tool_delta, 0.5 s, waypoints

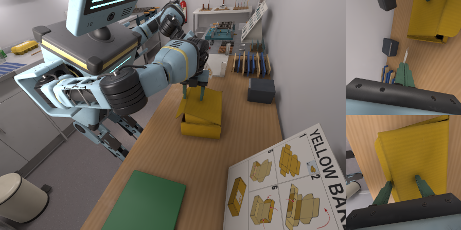R 52 412 573, -6 100 1, 97 6 -24, 62. L 102 324 770, 67 70 -24, -67 71 23, 0. Base. Camera 533, -6 67 74, 100 9 0

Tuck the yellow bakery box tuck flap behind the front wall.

R498486442497501500460 L523467553504514512500
